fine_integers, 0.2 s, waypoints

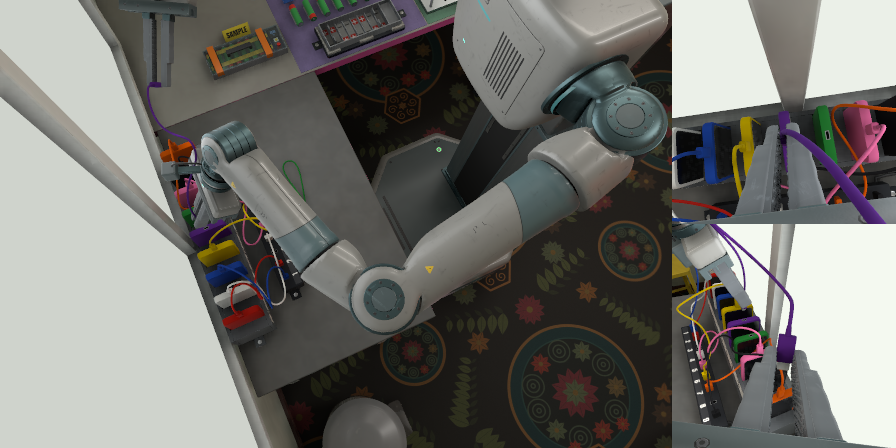R 683 -255 356, 43 72 -55, 86 -51 0, 16. L 724 -11 235, 43 -1 -90, -2 -100 0, 7. Base. Camera 609 388 1226, -12 -27 -96, -91 42 0
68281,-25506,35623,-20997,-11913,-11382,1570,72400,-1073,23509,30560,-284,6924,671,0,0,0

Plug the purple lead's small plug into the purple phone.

68302,-25503,35622,-20996,-11913,-11381,0,72502,-1045,21001,30550,-286,7135,0,-36,56,1
